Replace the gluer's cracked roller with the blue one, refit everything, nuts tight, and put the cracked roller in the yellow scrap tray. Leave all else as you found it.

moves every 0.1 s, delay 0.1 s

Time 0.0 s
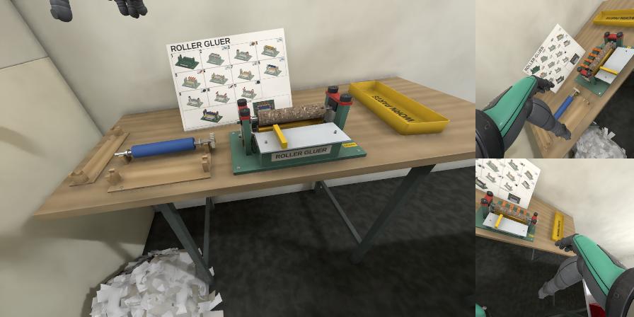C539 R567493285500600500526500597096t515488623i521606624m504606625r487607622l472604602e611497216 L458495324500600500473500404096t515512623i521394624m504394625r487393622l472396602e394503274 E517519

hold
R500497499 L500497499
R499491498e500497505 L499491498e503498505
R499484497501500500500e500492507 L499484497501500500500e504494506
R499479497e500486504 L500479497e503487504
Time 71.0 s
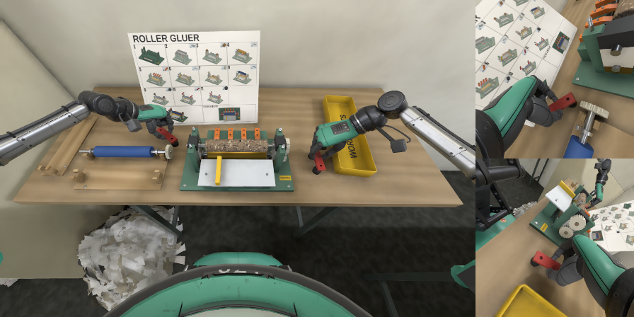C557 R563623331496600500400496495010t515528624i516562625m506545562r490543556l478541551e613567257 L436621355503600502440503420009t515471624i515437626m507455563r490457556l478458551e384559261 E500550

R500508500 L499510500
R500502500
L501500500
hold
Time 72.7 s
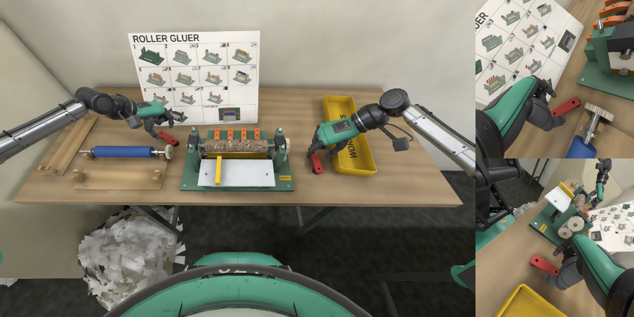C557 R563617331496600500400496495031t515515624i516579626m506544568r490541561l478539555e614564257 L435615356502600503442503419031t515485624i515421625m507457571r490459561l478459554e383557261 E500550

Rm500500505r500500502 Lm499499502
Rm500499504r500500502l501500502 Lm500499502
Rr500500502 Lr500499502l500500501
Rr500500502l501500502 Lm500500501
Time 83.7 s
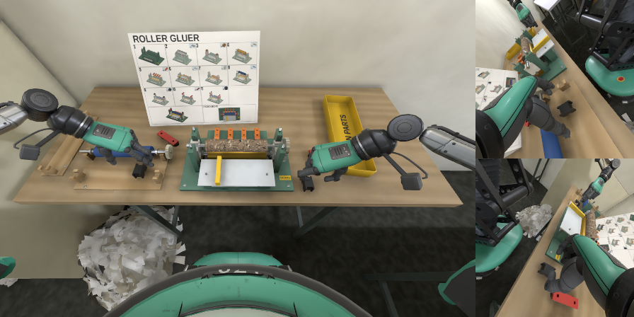C557 R552613306500600500400500499023t517520607i516573608m506543574r490540566l479539560e624551243 L421612321500600500400500500096t515512623i521396625m507401626r490460566l479461559e374546247 E500550

hold
Li501497499
Rt500498504i500503506m500500505 Lm500499500
Rt501490513i501513515m499505523
Rt501479517i503524516m498522542
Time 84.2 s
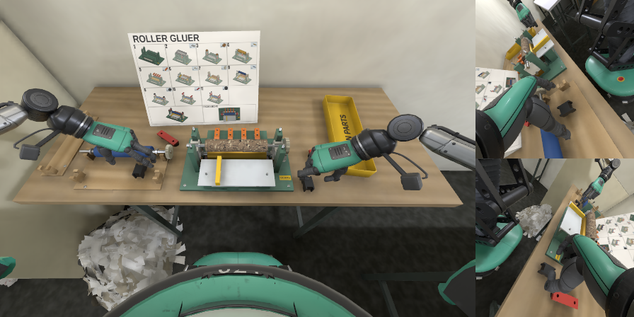C557 R552613306500600500400500499025t517519609i516576612m507543577r490540566l479539560e624551243 L421612321500600500400500500096t515512623i524396625m506394625r490460566l479461559e374546247 E500550

Rt501472511i505526509m497554543
Rt498478504i505514503m500552527
Ri505506500m503538508
Rt497496499i503502499m503518500
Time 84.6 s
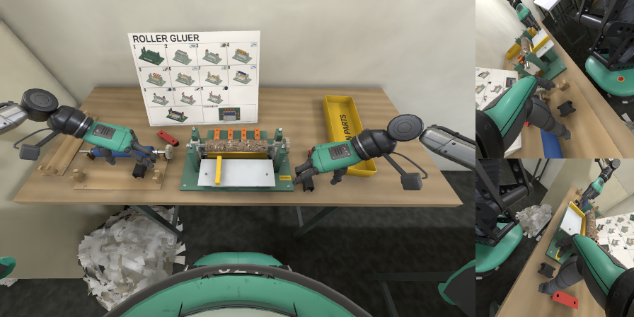C557 R552613306500600500400500499094t517490624i521603625m504594626r490540566l479539560e624551243 L421612321500600500400500500096t515512623i524396625m506394626r490460566l479461559e374546247 E500550

hold
Rt499499500m500504500
hold
hold
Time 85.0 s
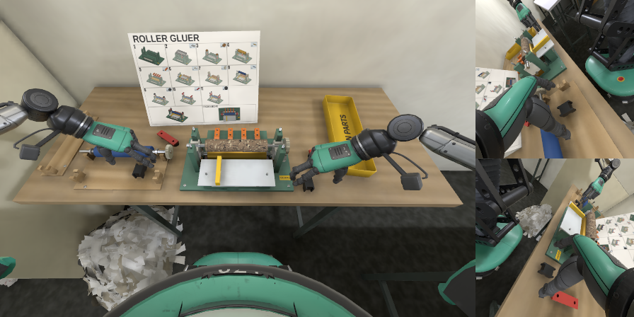C557 R552613306500600500400500499096t515488623i523601626m506606625r490540566l479539560e624551243 L421612321500600500400500500096t515512623i524396625m506394626r490460566l479461559e374546247 E500550

hold
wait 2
R500497500500501500500t500502501i500502499m500499500 L500499500500499500500t500498501i500501500
R500484500500508500500t500508502i500497500m500494500 L500497500500493500500t500490502i500506501m500506500
R499471500500514500500t500513502i500492500m500488500 L499494501500487500500t500484501i500511500m500512500
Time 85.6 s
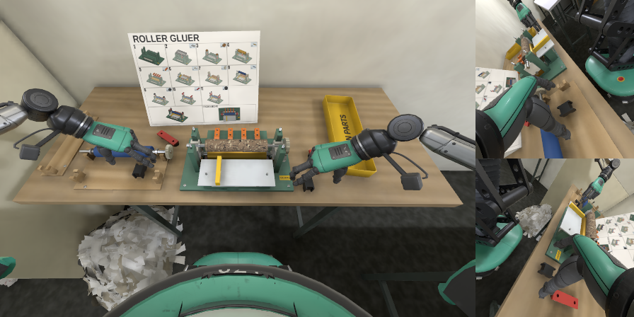C557 R552612306500600500400500501096t515489623i523600626m506606625r490540566l479539560e625548242 L421612321500600500400500499096t515511623i523399626m506394625r490460566l479461559e374545246 E500550

R498466500500517500500t500512501m500488500 L498493501500484500500t500487501m500511500
R496468501500518500500t500510500i501496498m500488500 L497495502500484500500m500511500
R493472503500518500500t500508499i501494499m500488500 L497497503500484500500i500506499m500512500
R490475505500518501500t500508499i500491499m500488500 L496498505500484499500t500499498i500511500m500512500
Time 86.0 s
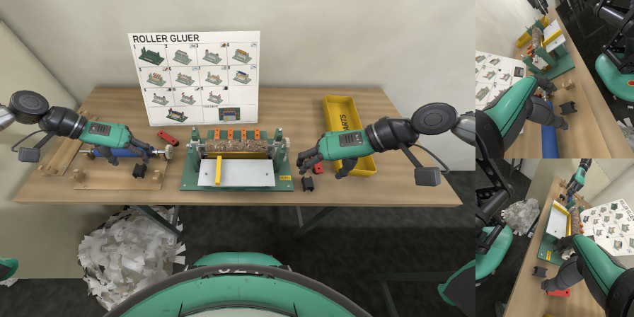C557 R551599307500600500404500527072t515504625i524592626m506591625r490540566l479539560e627536239 L420610322500600500403500476072t515495626i523408625m506408626r490460566l479461559e372540242 E500550

R486480507500518501500t500509500i500489500m500495500 L495499506501484500500t500494499m500505500
R483484508500518500500t500504500i500495500m500495500 L495500506501484500500t500491500i500505500m500505500
R479489509500518500500t500504500i500496500 L495500506500484500500t500499500
R476492511500519500500i500499500l500500499 L494500506500484500500t501495500i500504500m500506499r500500498l500500499
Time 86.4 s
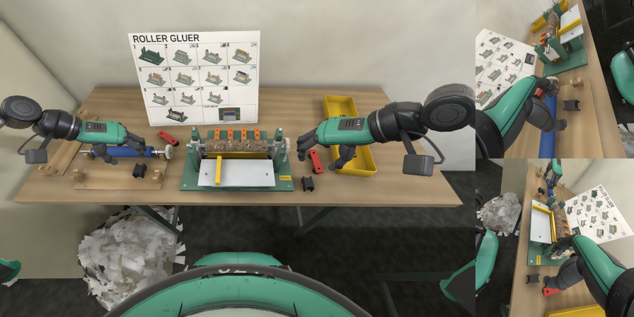C557 R546591309500600500412500548055t515512625i524581625m506583626r490540566l479539560e627538240 L419610324500600500410500456058t515491625i523419625m506417626r490460566l479461559e372538240 E500550

R472497513500519500500t500507499i500496499m500496499r500501498l500500498 L495500506500484500500t500498500i500501500m500501500r500500501l500500501
R469499515500518501500t500501500i500499500m500499500r500501500l500501500 L495501506500484500500i500502500m500501500r500500501l501500500
R468501516500518501500 L495501507501484500500t500499500i500499500m500498500l500500501
R468502516500519500500r500500501l500500501 L495500507501484500500m500499500
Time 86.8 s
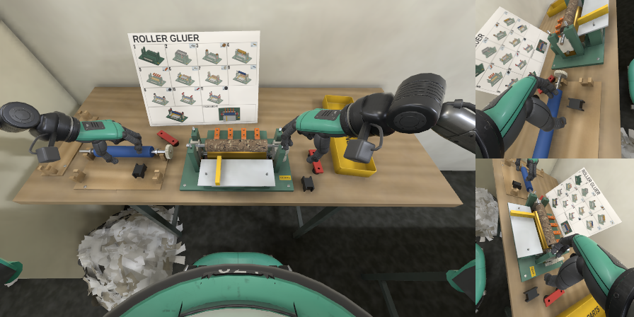C557 R533589316500600500431500573047t515516624i524579625m506578625r490541565l479539559e617561254 L416610327500600500425500433052t515488625i523421625m506421625r490460566l479461560e371535237 E500550

R467502515500519500500 L495500506500484500500
R467501515500518500500t500499500 L494500506500484500500
R468501515500518500500 L494500506500484500500
R468502515500518499500 L495500506500484500500
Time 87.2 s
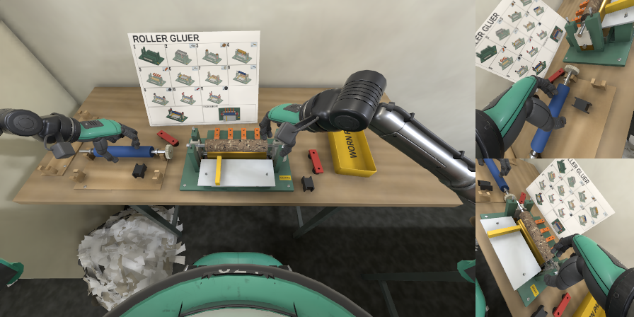C557 R519590322499600500454500589049t515515624i524579625m506579626r490541566l478539560e601573269 L414610330500600500443500418052t515487625i523420625m506420625r490460566l478461560e371534237 E500550

R468502515501518499500 L495500507500484500500
R468502515501518500500e459508527 L495500507501484500500
R472506513500518500500 L495500506501484500500
R478512511500517500500 L495501506500484500500
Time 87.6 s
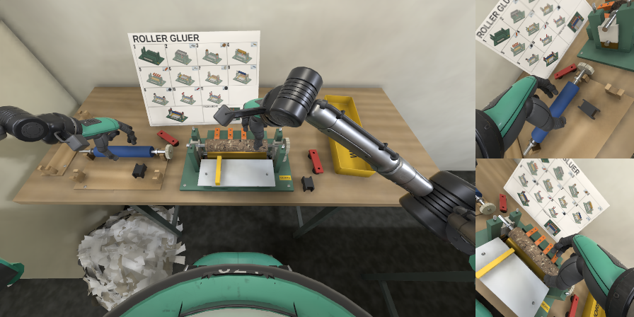C557 R507591328500600500476500597050t515514624i524579625m506579626r490541566l478539560e587577278 L412610332500600500462500408052t515487625i523420625m506420625r490460566l478461560e371534237 E500550

R486520506500515500500 L495500506500484500500
R494526502501511500500 L495500506500484500500
R499528500501506500500 L495500506500484500500
R501526500 L496500506500485500500
